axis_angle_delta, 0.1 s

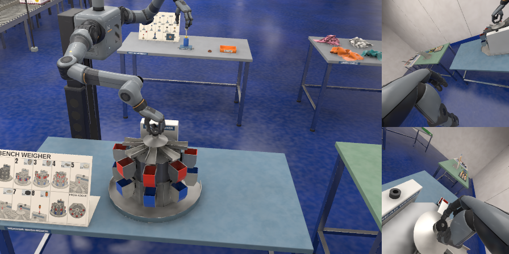R 548 -597 1052, 0 -1 -100, 99 15 0, 13, tips 17 26 124, 25 67 125, 6 44 75, -13 40 67. L 468 281 1313, 1 1 -100, -86 51 0, 69, tips 17 -4 124, 27 -89 125, 6 -89 125, -13 -40 67. Base. Camera 924 -1870 1865, -15 85 -51, 98 20 5

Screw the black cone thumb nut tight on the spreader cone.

right position: 0.1 0.0 -0.1; rotation: 0.63 0.77 -0.08 0.1; gripper: 0.0; thumb: 0.0 0.5 -0.1; index: -0.1 -0.5 -0.1; middle: 0.0 0.0 -0.1; ring: 0.0 0.0 -0.1
left position: 0.1 -0.1 0.0; rotation: 0.45 0.89 -0.09 0.1; gripper: 6.9; thumb: 0.0 0.0 0.0; index: 0.0 0.0 0.0; middle: 0.0 0.0 0.0; ring: 0.0 0.0 0.0
